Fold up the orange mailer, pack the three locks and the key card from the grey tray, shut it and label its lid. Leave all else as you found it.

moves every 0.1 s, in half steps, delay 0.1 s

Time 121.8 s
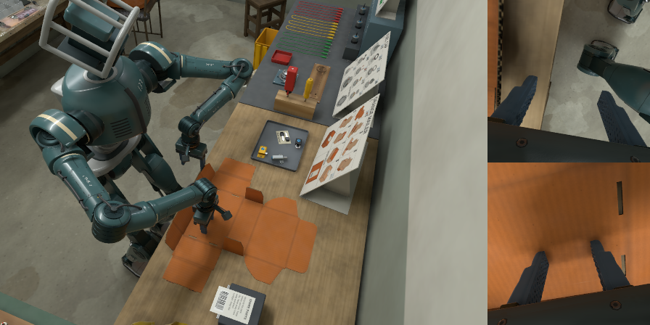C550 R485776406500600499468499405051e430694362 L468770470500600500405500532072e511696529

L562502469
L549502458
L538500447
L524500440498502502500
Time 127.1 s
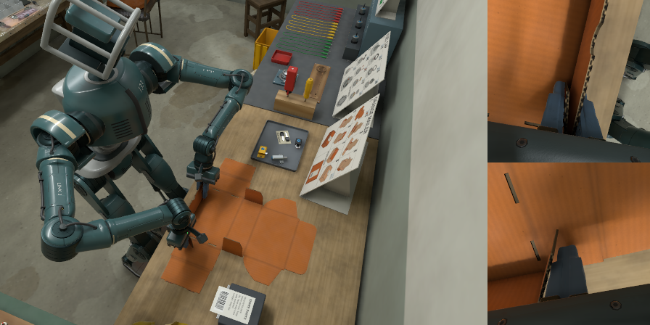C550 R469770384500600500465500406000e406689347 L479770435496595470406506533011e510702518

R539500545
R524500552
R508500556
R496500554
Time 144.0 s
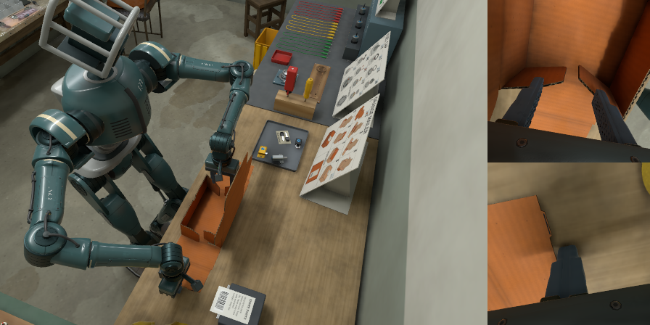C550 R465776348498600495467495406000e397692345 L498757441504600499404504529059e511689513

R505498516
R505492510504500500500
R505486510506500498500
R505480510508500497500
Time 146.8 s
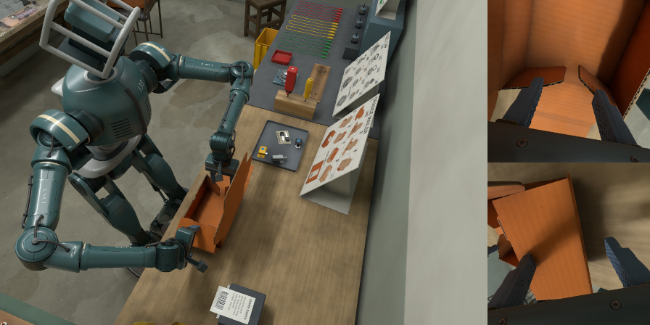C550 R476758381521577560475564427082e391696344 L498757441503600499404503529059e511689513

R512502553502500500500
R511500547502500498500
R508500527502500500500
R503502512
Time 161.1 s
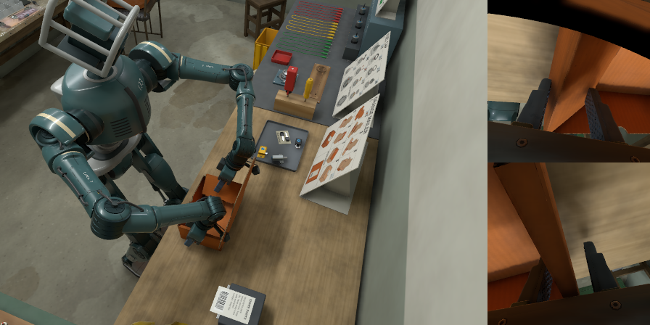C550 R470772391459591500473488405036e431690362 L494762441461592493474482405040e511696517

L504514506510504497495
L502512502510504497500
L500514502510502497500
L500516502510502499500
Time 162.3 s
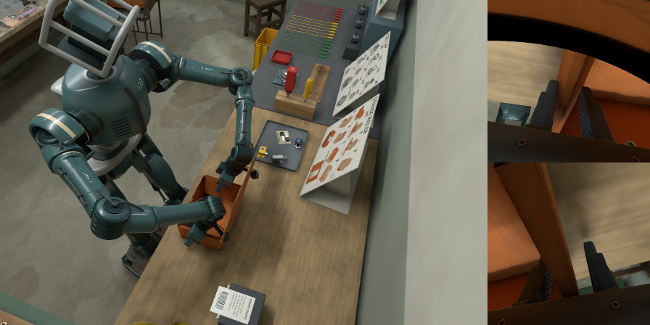C550 R470772391459591500473488405036e431690362 L494765442464593505470493405026e510696512

hold
L490516501504500504500
L482522503509502507506e497506484
L474526506511504509500
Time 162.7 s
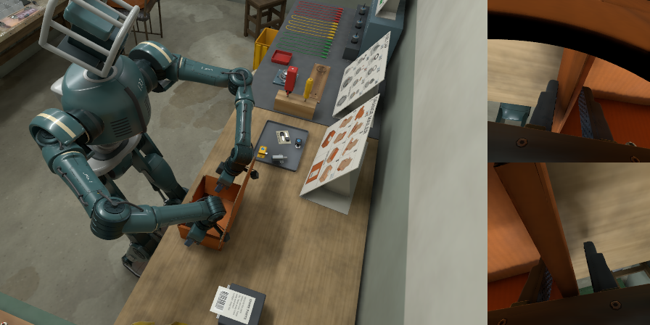C550 R470772391459591500473488405036e431690362 L494765442464593505470494405026e510696511

L476524508511504507503
L482520507510502505500
L488516507510502505488
L497510510
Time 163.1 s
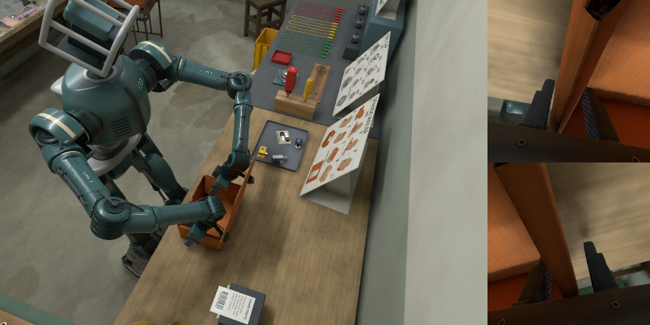C550 R470772391459591500473488405036e431690362 L489769443460591512468498405034e510698507

L501508514504502502481
L501508514
L499508510502500504491
L499508508502500504492
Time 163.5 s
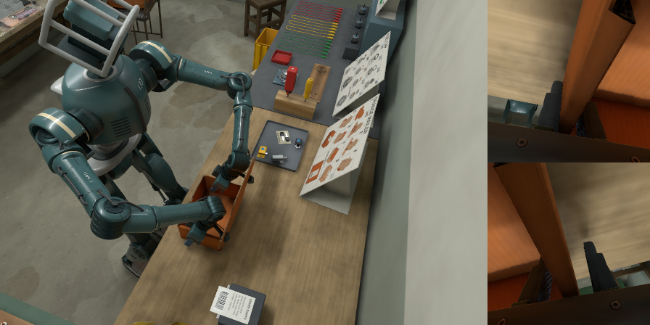C550 R470772391459591500473488405036e431690362 L489769445460590514468500405017e510698508

L498508506504502504493
L498508504504502504495
L498506502504502504495
hold
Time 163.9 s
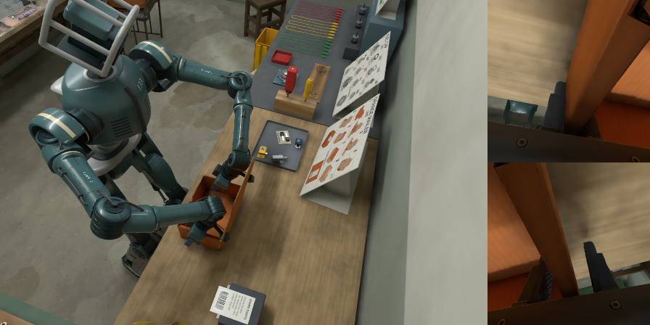C550 R470772391459591500473488405036e431690362 L489770446460590514468500405009e510698509

hold
hold
hold
L496514502502504504509
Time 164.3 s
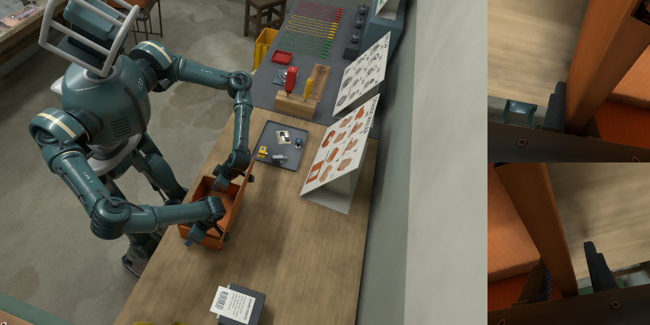C550 R470772391459591500473488405036e431690362 L489770446460590514469500405009e510698509

L496522502
L496530502
L498536502504502504509
L496538502
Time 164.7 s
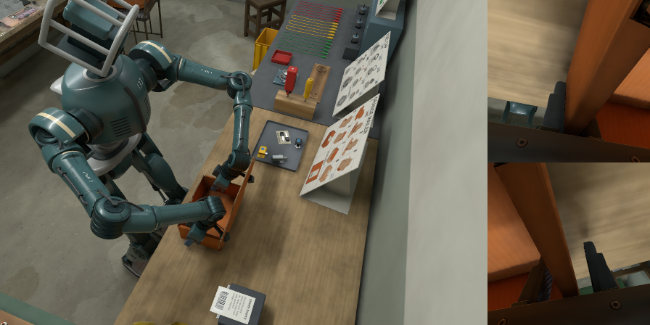C550 R470772391459591500473488405036e431690362 L489770446460590514468500405010e510698509

L494538504
hold
hold
hold
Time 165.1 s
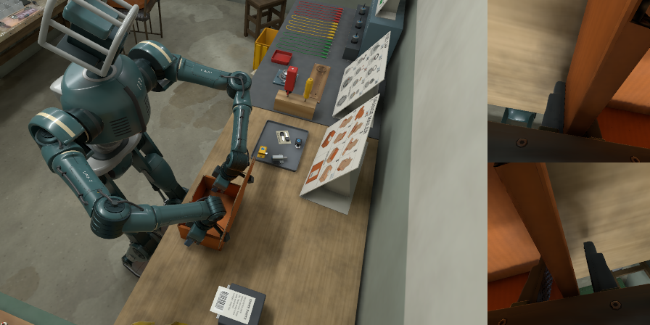C550 R470772391459591500473488405036e431690362 L490772446464592513468500405010e510698509

L492532505507500514512
L493530509511502511500
L495530510515504511525
L495526518523508510500
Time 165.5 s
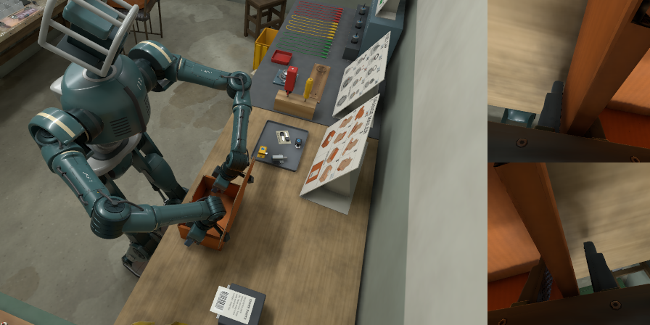C550 R470772391459591500473488405036e431690362 L490772446465593513468501405020e510698509

L498526522527512508500
L497522518523510508500
L495520510
L492520507
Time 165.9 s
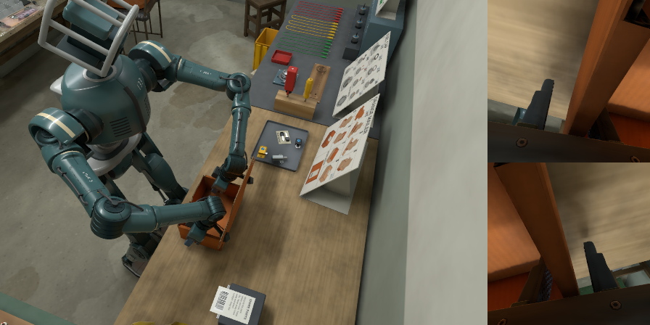C550 R470772391459591500473488405036e431690362 L491772448469592524464512407036e509697505

L492520507
hold
hold
hold
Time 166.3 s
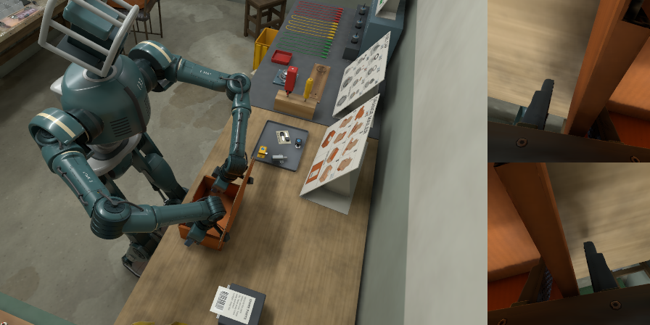C550 R470772391459591500473488405036e431690362 L491772448468591525464512408036e509697504

L494494498496500502500e503492510
L495462490483498491500e510464529
L505420482474496478500e513434543
L513394483472496468518
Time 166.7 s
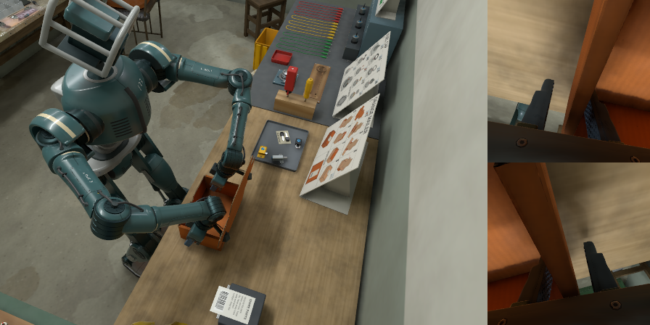C550 R470772391459591500473488405036e431690362 L490768447471594519465508407036e510694507

L520398495478498468500
R486522503505500514500 L523422514488500473500
R492498503508502501500 L536454548495500480500
R498468504511504485500 L548478575497500488500
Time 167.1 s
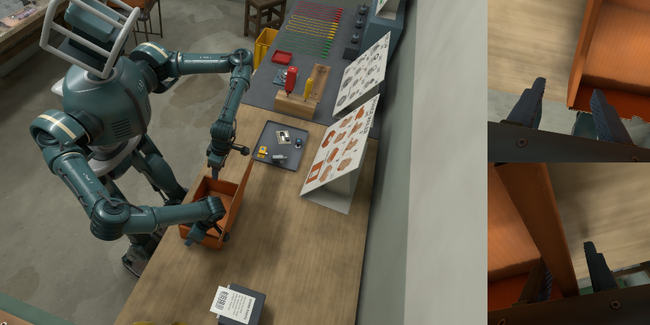C550 R470772391459591500473488405036e430691362 L493748447494600503467501406054e511679517

R510424503510504469500e445446458 L561500592498500494500e491494603
R518394499503504458500 L571512593
R513400489497502460500 L579526589
R504422476494502470490 L584534582502502500500
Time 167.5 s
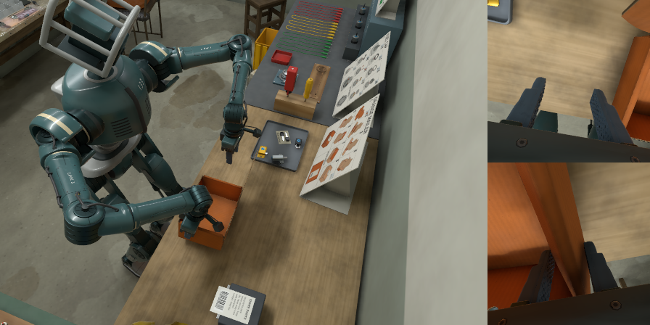C550 R472756391484599505469500405036e420681354 L507747467500600501467500406054e509677537

R488448451495500480490 L588536580
R472474424497500488490 L588536578
R463492406500500494490 L586536576e483512541
R461498401500500496490 L581534572
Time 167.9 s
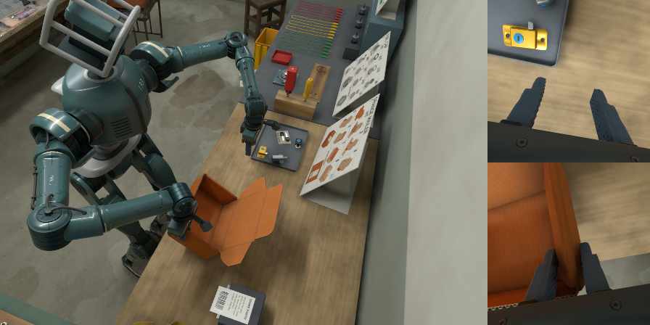C550 R469747381496600502468501405026e405676348 L524753482499600501466501406054e505682552

R464500416498500498491e435502485 L566528559
R474500440498500498492e453498491 L547520545
R488498469498500498495 L524512522
R495500488500500500495 L509504507
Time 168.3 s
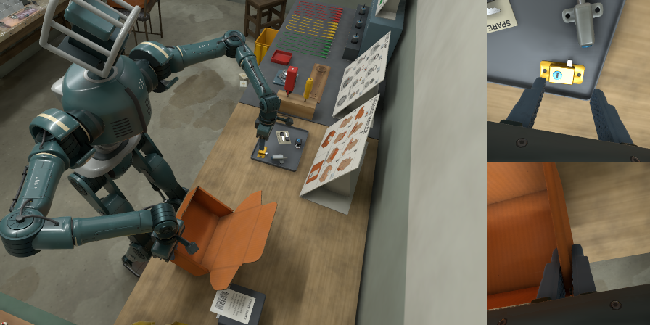C550 R462746363499600501468501405009e391676344 L538759495500600501466501406054e503684557

R500500498500500500495
hold
hold
hold
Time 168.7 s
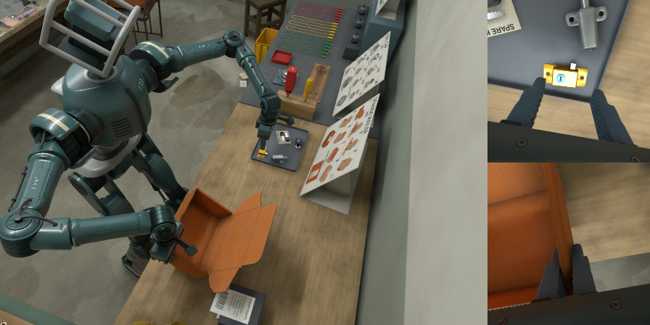C550 R462746362498600501468500405009e390677344 L539759496500600501466501406054e503685557

hold
L500502500
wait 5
L498500500
hold
hold
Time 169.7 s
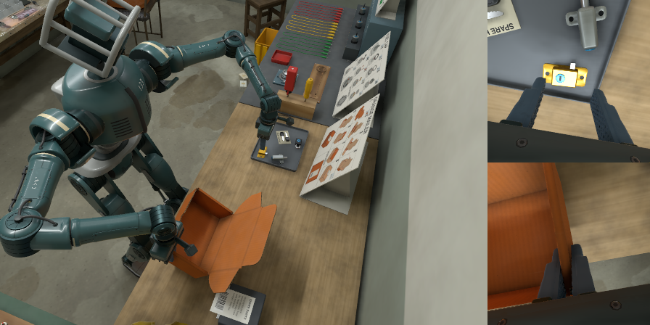C550 R462746362498600501468500405008e390677344 L539759496500600501466501406054e503685557

hold
R506510522497500486500
R509520543492500475500
R512526559490502467500
R515528567489502463500
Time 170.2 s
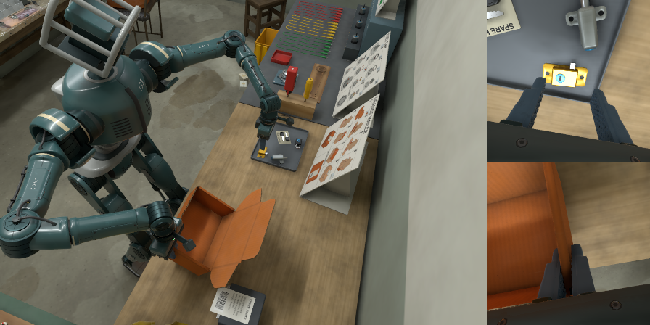C550 R463748366507600497468500405008e389677344 L539759496500600501466501406054e503685557

R519532573489500463500
R522534577489498465500
R524534576489500465500
R523534572492500467500
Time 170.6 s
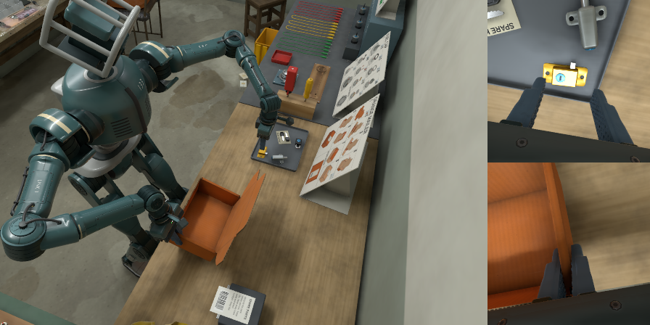C550 R466754379530595489467499405008e391682344 L539759496500600501466501406054e503685557

R518536555494500472500e547534511 Le500498500
R511536535497500480500e533532510
R505532518
R500526506500500496500
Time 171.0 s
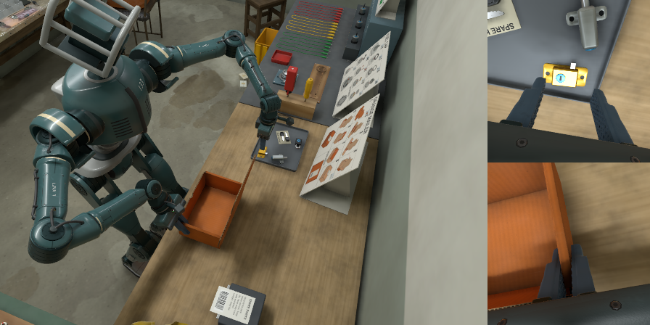C550 R470763393550585483467500406008e401689346 L539759496500600501466501406054e503684557

R500516500
R498508500500498502537
hold
hold
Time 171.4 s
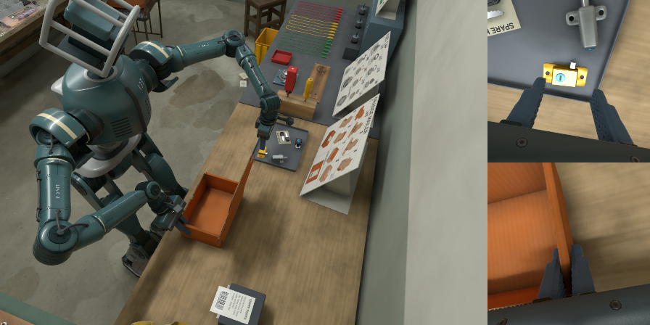C550 R471766394553583482467500405008e402692346 L539759496500600501466501406054e503684557

hold
hold
hold
hold
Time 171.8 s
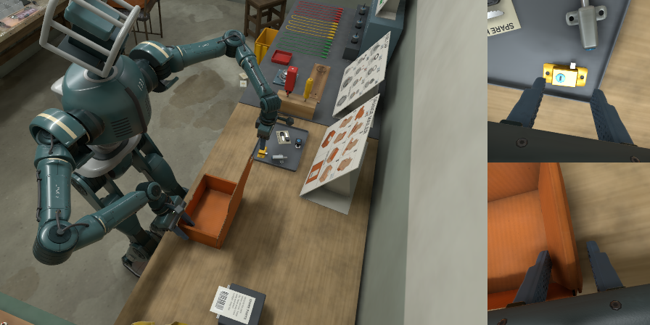C550 R470767394552584483468500405045e402692346 L539759496500600501466501406054e503684557

hold
R500504500503500514495
R498506500508500527500
R498508502513500541500
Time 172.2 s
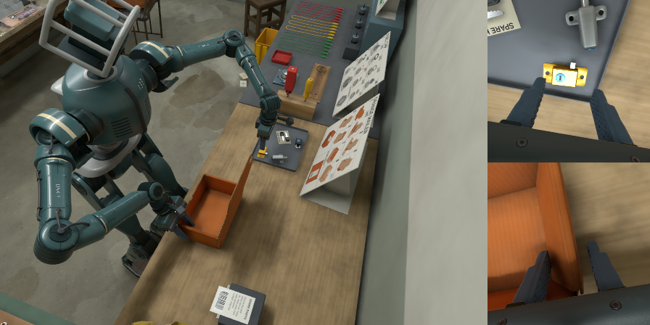C550 R470767394546587484468500405040e403691346 L538759496500600501466501406054e503684557

R496510504516500549490
R498508506518500553500
R496508504520500555500
R496508504520500555497
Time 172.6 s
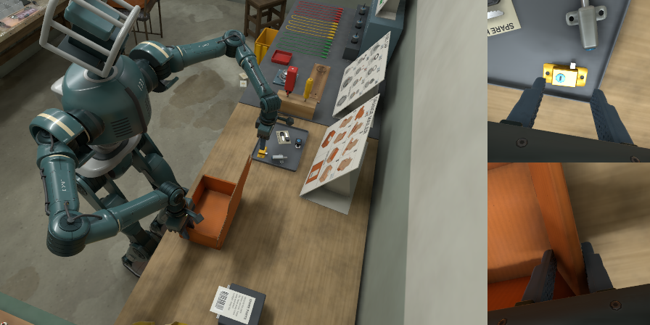C550 R470769394513599496468500405031e410686349 L539759496500600501466501406054e503684557

R494510504518500555500
R492512505518500555500
R492512505518500551500
R494508502513500541500
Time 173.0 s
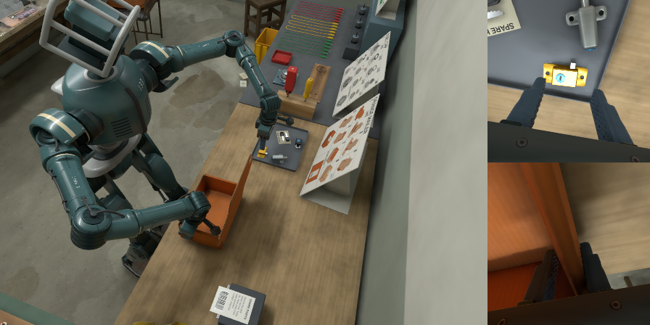C550 R469770395474596510467501405028e421688355 L539759496500600501466501406054e503684557

R496506500508498529484
R494504494505500514500
R491506489500500506480
R491506489 L500500500
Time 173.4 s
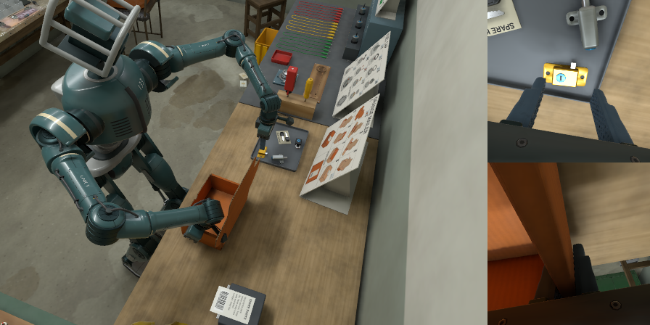C550 R468771395458589516467501405011e427692359 L539759496500600501466501406054e503684557

R496506494500500502500
R496506498
hold
hold
R498516498500500502509
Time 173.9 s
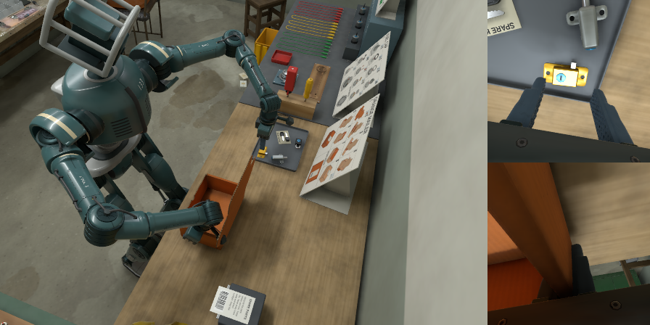C550 R468771394458589515467501405009e427692359 L538759496500600501466501406054e503684557

R496524498
R496532498
R496536500502500504509
R494538500
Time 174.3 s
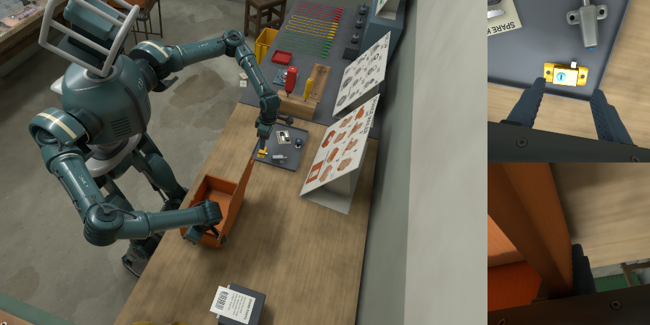C550 R468772394459590514468500405010e427693359 L538759496500600501466501406054e503684557

R492538501
hold
hold
hold
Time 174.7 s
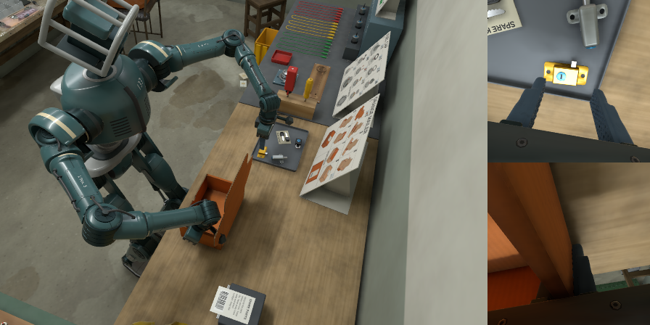C550 R469773394463592513468500405010e426693358 L538759496500600501466501406054e503684557

R488532501505500516512
R486532499501500518500
R486530497497500520526
R483530491490500525500
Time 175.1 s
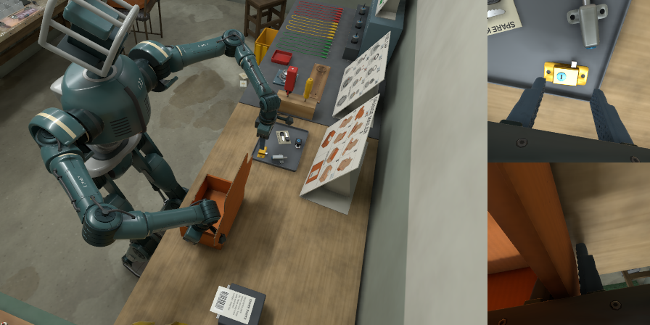C550 R469773394464592512468500405019e426693358 L538759496500600501466501406054e503684557

R481530487482502525520
R481530485480502528500
R481528485482500527500
R483530489490500523500
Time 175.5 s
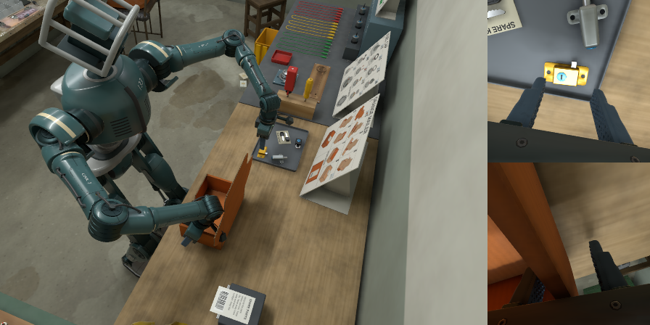C550 R468773392459591499467484407048e429691361 L538759496500600501466501406054e503684557

R484528495
R486516501509500517500
R488504505517498515500
R491494509525498508500
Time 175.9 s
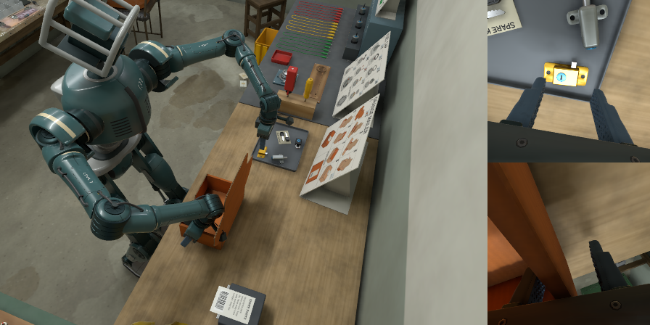C550 R468772392457590498467483407048e431691362 L538759496500600501466501406054e503684557

R495486510526500504500
R497488508
R500494504506500504500
R500500502502500502500
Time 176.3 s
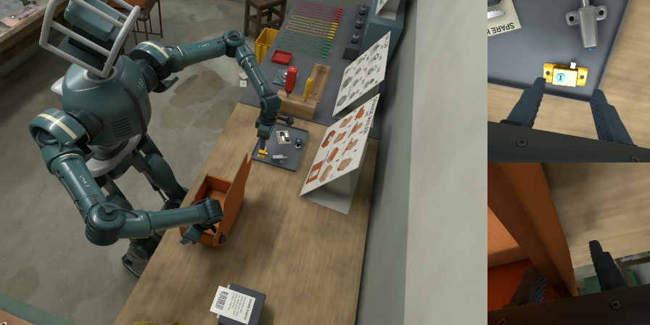C550 R467770393456589510468495406048e427692359 L539759496500600501466501406054e503684557

hold
R500496498500500498500
R506474500499500486500e483472485
R512448499498502470500e464450473
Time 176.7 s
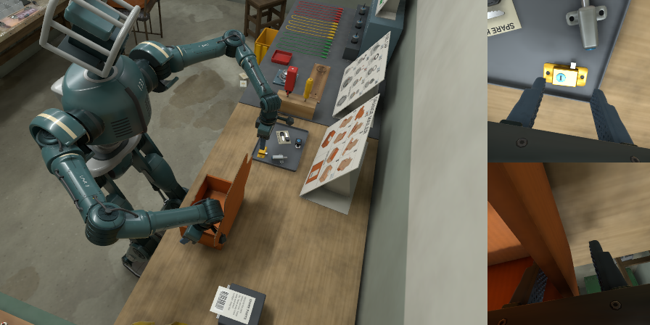C550 R467769393457590511468496405048e427692359 L539759496500600501466501406054e503684557

R516422497493502460500e445440464
R518406493491502457500e439440466
R513416483489502463500e442450472
R502436468492500473500e442462476
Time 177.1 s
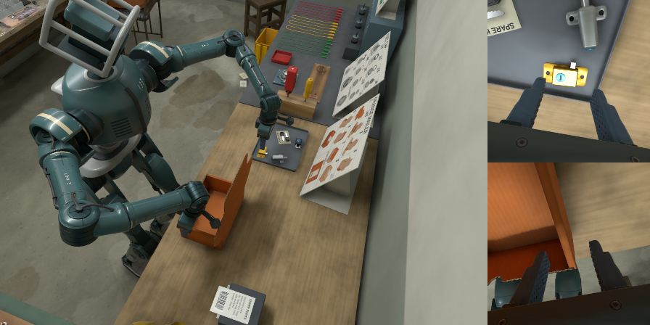C550 R471753392484599506466500406048e418680353 L539759496500600501466501406054e503684557

R486464443495500482500
R470486420497500490500
R463498406498500494500
R463500406498500496500
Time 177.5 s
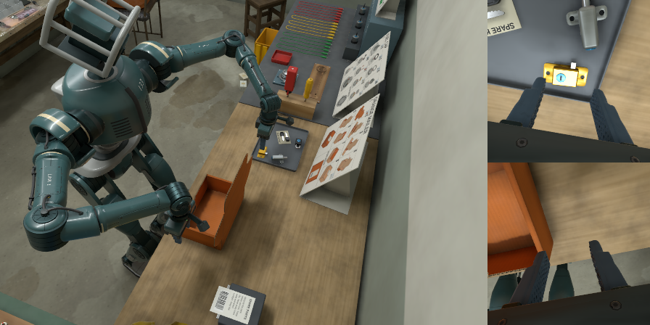C550 R468746381496600503466501406048e403676347 L539759496500600501466501406054e503684557

R468500424498500498500
R478500445498500498500
R490502471
hold
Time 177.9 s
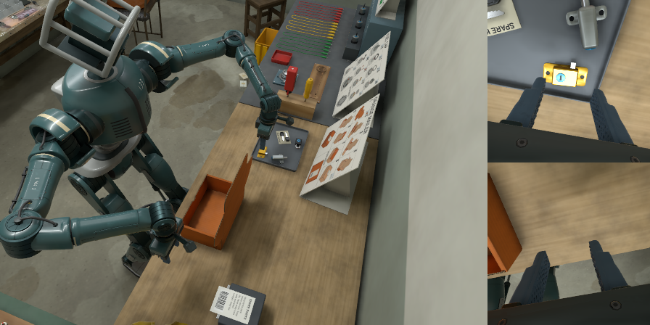C550 R461746364498600501466501406048e390678344 L539759496500600501466501406054e503684557

R500500500
hold
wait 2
L498522504500492500500
L496544506500486500500
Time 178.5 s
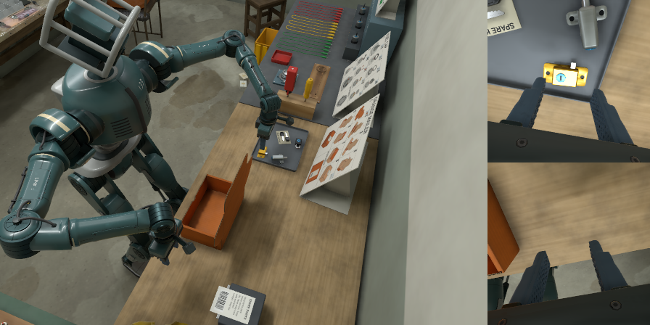C550 R461746364498600501466501406048e390678344 L539759496500600501466501406054e503684557

L499552508500488500500
L498544504500492500500
L500538502
L500532500
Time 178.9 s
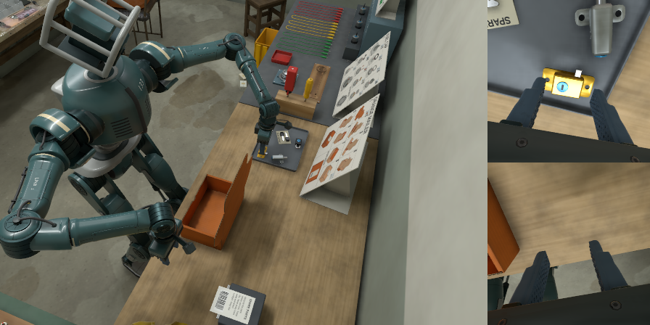C550 R461746364498600501466500406048e390678344 L538768497500600501474501403054e503688557

L500520500
hold
hold
L500500500500500500493
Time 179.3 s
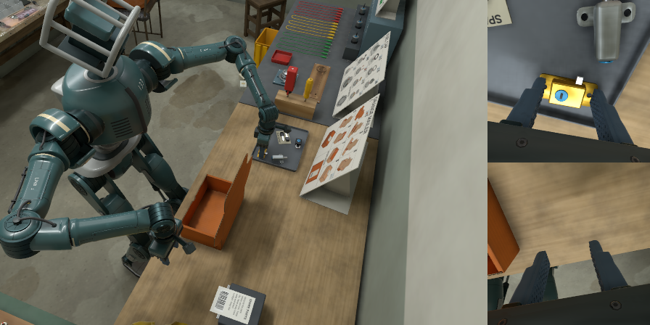C550 R461746364498600501466500406048e390678344 L538773497500600502475501403054e503690556

hold
hold
L500500500500500500493
hold
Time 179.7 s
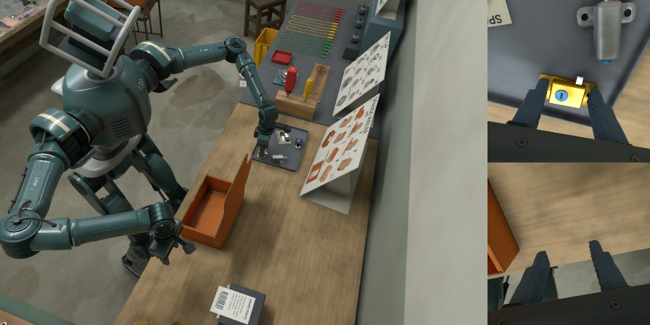C550 R461746364498600501466500406048e390678344 L538773497500600502475501403042e503690556

L500500500500500500493
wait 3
L500500500500500500493
hold
hold
L500466500
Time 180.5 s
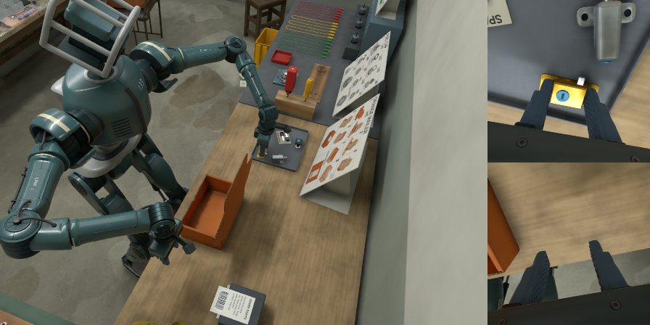C550 R461746364498600501466500406048e390678344 L538773497500600502475501403037e503690556

L498430496
L483410483e493466513
L463414465500502500500e500464498
L439434440500504500500e509474481
